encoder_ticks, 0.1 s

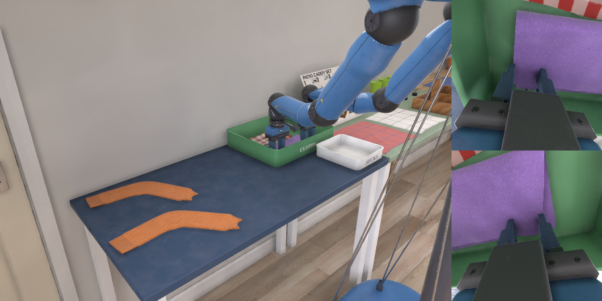R joints -7 25 67 0 -92 10, 582 -153 848, 0 0 -100, -4 -100 0, 40. L joints -19 32 55 0 -88 16, 590 40 849, 0 0 -100, -5 -100 0, 40. Torso joints 746. Base. Camera -346 1041 1477, 72 -56 -41, -63 -78 -4
1966,2333,2811,2048,1000,2159,40,1832,2414,2679,2050,1049,2233,40,746,0,0,2048

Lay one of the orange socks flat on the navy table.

1966,2317,2890,2044,961,2158,40,1832,2386,2780,2041,1004,2233,40,746,0,0,2048
